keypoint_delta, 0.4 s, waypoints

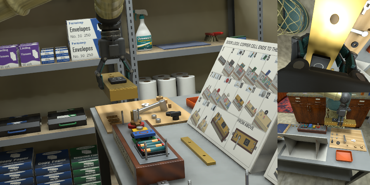R -98 238 1280, -1 100 -1, 98 1 21, 82. Camera 381, -2 21 98, 100 8 0

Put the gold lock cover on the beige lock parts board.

R480564572510501504491500500
